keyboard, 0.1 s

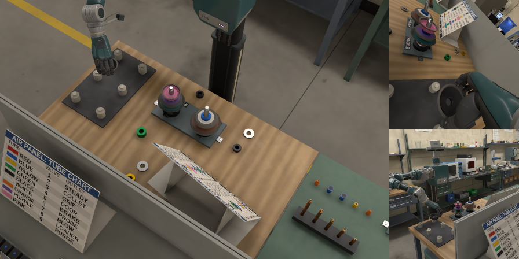R -306 1511 1235, -1 100 -1, 30 0 -95, 75, tips 15 0 124, 21 90 125, 4 90 125, -13 85 122, -27 86 109. Base. Camera 2506, 3 85 52, 100 -4 0

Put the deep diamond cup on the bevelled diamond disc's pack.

> d20 r7 s11 q4 x15
